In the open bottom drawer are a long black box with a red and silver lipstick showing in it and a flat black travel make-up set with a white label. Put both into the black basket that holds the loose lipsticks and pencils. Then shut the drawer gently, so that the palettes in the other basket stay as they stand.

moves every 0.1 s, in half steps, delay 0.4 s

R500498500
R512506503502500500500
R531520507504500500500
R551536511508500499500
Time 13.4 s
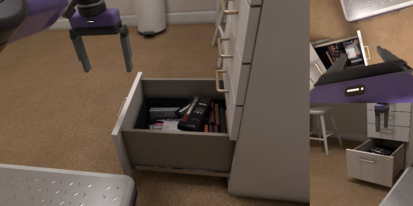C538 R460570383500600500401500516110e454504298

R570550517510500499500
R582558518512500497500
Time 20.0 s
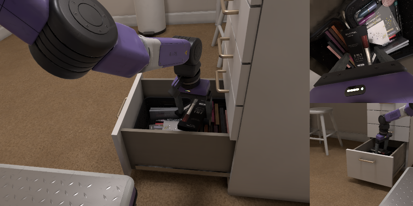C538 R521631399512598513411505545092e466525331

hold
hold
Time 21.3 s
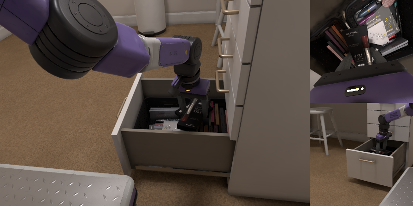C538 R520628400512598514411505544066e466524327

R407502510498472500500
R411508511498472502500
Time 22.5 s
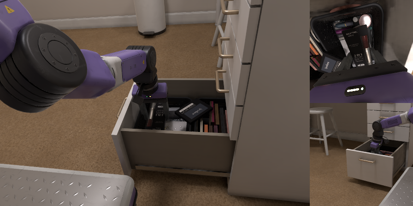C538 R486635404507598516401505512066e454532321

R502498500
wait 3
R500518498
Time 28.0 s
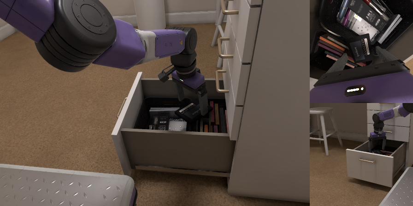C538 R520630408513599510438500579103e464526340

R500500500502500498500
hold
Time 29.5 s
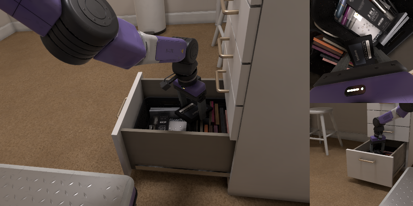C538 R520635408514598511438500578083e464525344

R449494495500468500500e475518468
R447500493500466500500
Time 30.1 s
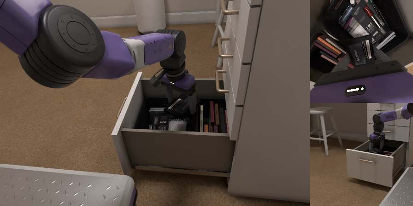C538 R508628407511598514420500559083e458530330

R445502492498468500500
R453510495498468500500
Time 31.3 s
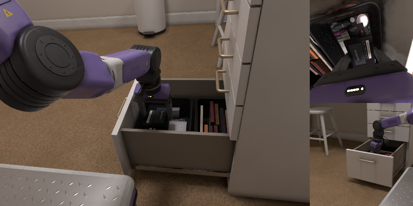C538 R487635404503599517402500520083e452533322

R500552500
R500544500
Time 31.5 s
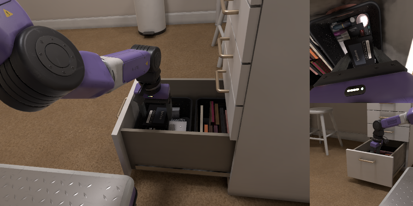C538 R487636404503598517402500520083e452533322

R500530500
R500522500
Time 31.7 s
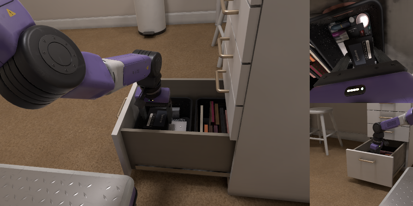C538 R487641404503599517402499520083e452533324

R500518500500500498510
R500508500
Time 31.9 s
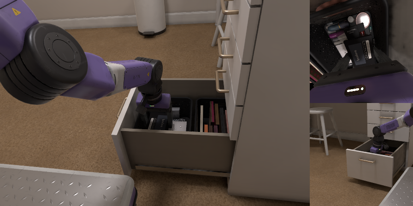C538 R487647404503599517402500520083e451534328

hold
hold
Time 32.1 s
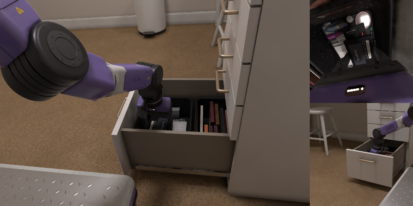C538 R487650404503599517402500520083e451534330

hold
hold
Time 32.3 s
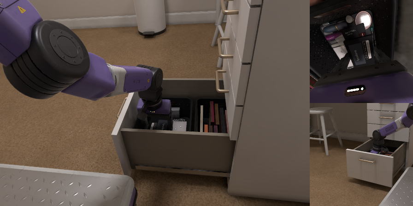C538 R487652404504599517402500520092e451534332

R500474500
R500448500500500500460
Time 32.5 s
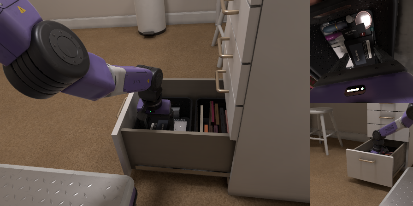C538 R487652404504599517402500520093e451534332

R500422500499500494460
R498404500499500488460
R498394500497500486460
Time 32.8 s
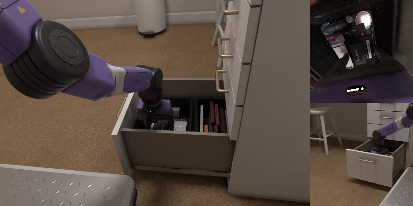C538 R487651404504599517402500520093e451535332

R498392498496500484460
R492392501496498482460
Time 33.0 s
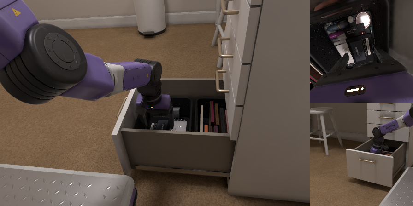C538 R487645404505598517402501520093e451534328

R482398502496498482473
R456416507496500478500
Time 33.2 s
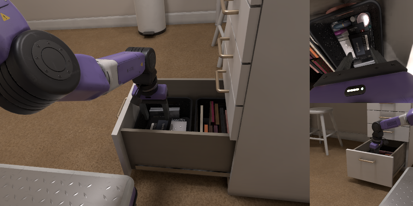C538 R487634404510598516402506520055e450534322

R429440511496500476500
R409466515494498477500
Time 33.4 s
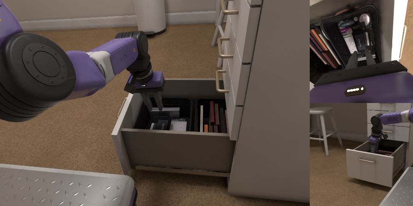C538 R486622404516598515403513519017e450533317

R401486514494498477500e472520523
R395496517496500478500e469520533
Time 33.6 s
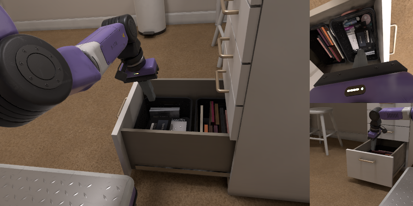C538 R484611404523596514404520518000e450532313

R399502515496500478500e464522540
R413524515496498478500e460524542
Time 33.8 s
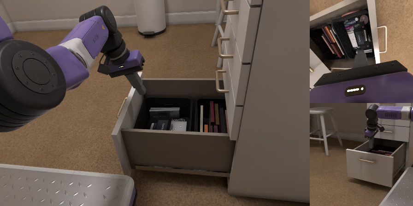C538 R475606406532594513406529518000e447534312

R433552511496498478500e458524543
R464572506496500482500e462518536
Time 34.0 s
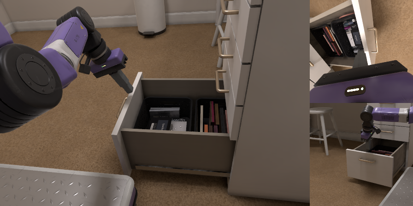C538 R464605408540591511409538516000e444536315

R492582501497500488500e471512527
R510572497497500492500
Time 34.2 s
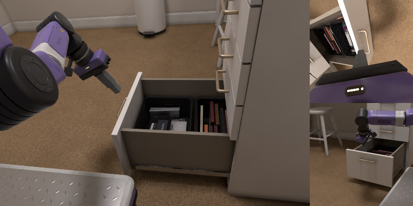C538 R451607410549587510413547515000e438539321

R520552496499500494500
R526530495
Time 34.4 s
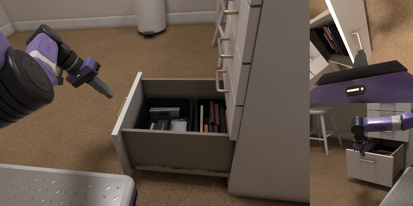C538 R447613411554584509416552514000e436541323

R528514495
R518504496
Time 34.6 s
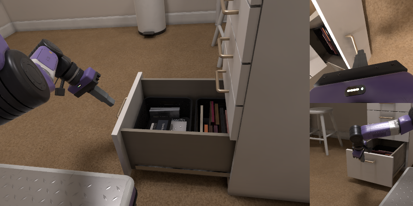C538 R447622410557582507418556514000e432542327

hold
hold
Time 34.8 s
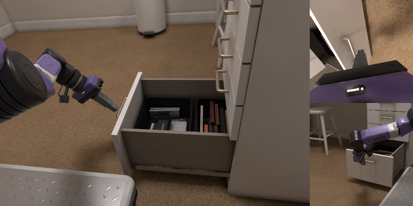C538 R450627410559580507420558514000e430543328

hold
hold
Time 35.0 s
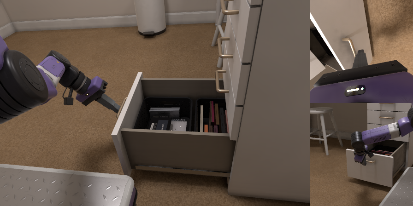C538 R452629410559580507420558514000e431543328

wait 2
R502498500
R506498499500498500500
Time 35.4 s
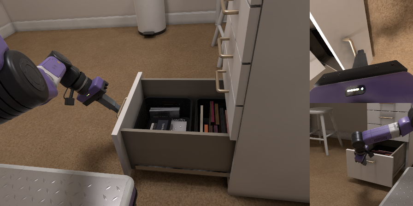C538 R453629410559581508419558514000e431542327

R506498499
R504498500
R506498499
R508498497
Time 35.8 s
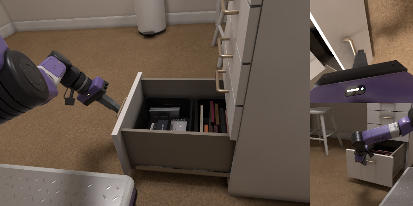C538 R453629410559581508419557514000e431542327

R510498497
R514498497
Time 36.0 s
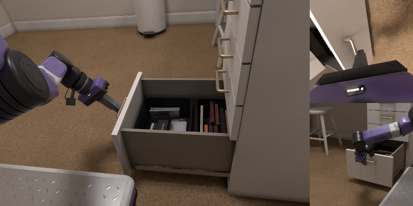C538 R454629409559581508419558513000e432542327

R516498496
R520498496
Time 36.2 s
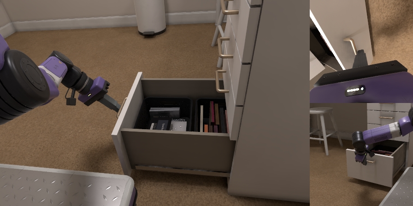C538 R454629409558581508419557513000e432542327

R522498496
R524498496
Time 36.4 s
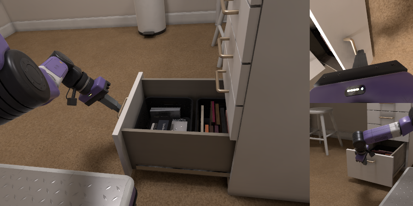C538 R455629409558581508419557513000e433542326

R526496495
R526496495
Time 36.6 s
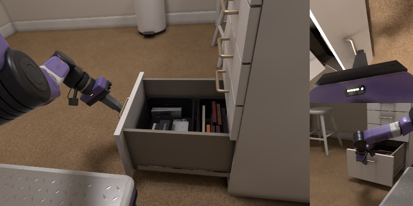C538 R456629409558581508419557513000e433542326

R530496495e516494496
R530496495
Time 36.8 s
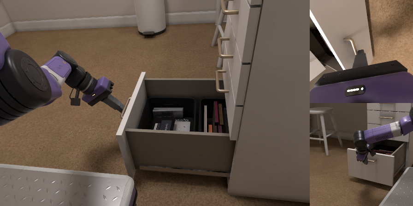C538 R458629409558581508419557513000e434542326

R534496494
R534496494
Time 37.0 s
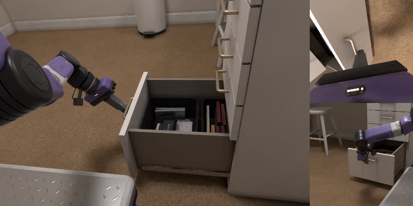C538 R461629408558581508419557513000e435541325

R536496494
R536496494
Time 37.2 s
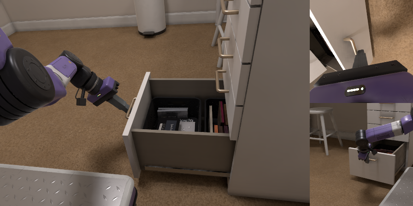C538 R463629408558581508419557513000e436541325

R540496494
R542496494
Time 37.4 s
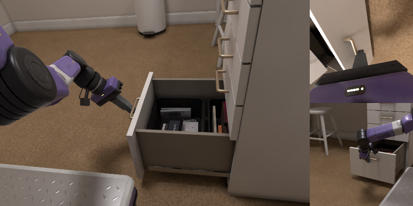C538 R466629407558581508419557513000e437540324

R543496491e520492496
R543496491e520490496
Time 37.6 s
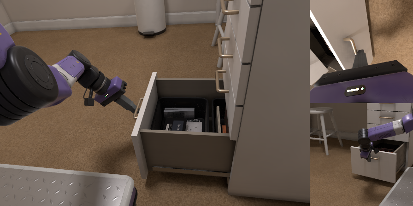C538 R470629407558581508419557513000e438540324

R545496491e518492496
R547496491
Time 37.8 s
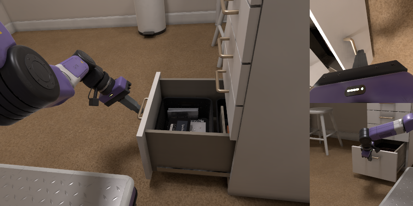C538 R474629406558581508419557513000e439539323

R551496491
R551496491
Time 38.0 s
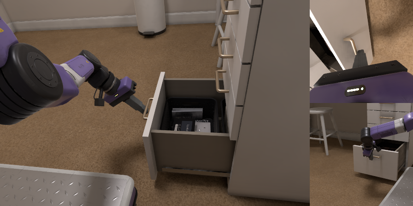C538 R479629405558581508419557513000e442538322

R553494490
R555494490
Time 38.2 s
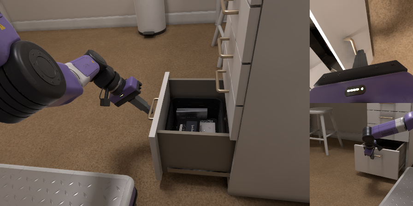C538 R483629405558581508419557513000e443538322

R557494490e524488500
R557494490
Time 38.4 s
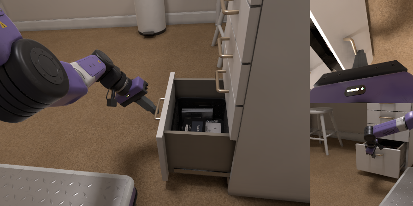C538 R488629404558581508419557513000e444537322

R557494490
R555494490
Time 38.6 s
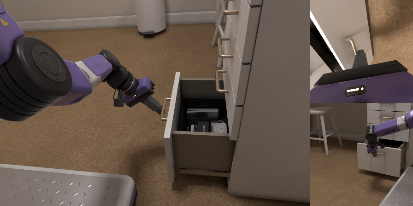C538 R494629403558581508419557513000e446536321

R551494491
R549494491
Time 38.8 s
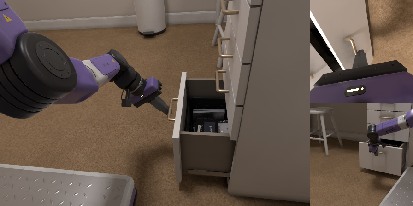C538 R500629402558581508419557513000e448535322

R547494491
R543492491
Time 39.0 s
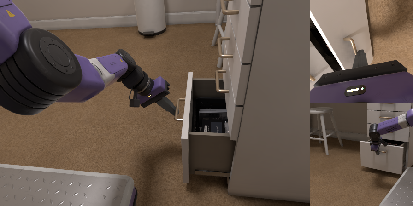C538 R506629401558581508419557513000e451534322

R541492492
R541494492
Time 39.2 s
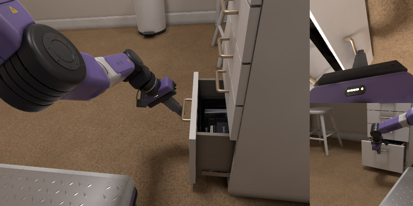C538 R511629400558581508419557513000e453533322

R537494492
R533494493
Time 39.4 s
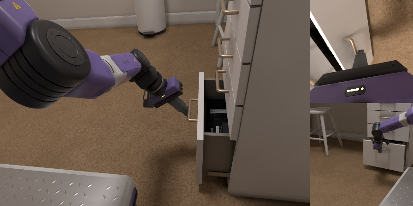C538 R516629399558581508419557513000e455532323

R531494493
R531492493
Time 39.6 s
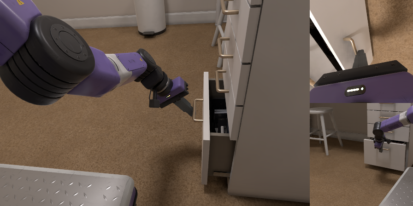C538 R521629399558581508419557513000e456531324

R528492495
R526492495
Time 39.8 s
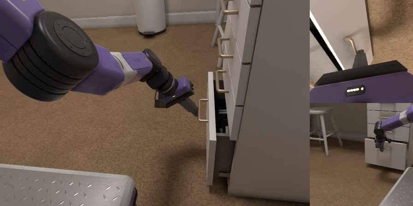C538 R524629398558581508419557513000e458530324

R522494496
R520494496
